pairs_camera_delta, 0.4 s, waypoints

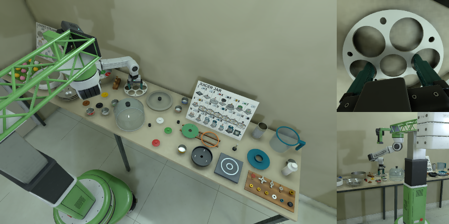R -274 -205 1590, -4 61 79, 100 -2 7, 88. Base. Camera 1977, 4 -61 -79

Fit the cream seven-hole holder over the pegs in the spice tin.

position x=+0 y=+0 z=+0 rotation rx=-0.2 ry=+0.5 rz=+0.3 grip=-22 | base forward=+0 left=+0 turn_left=+0.0
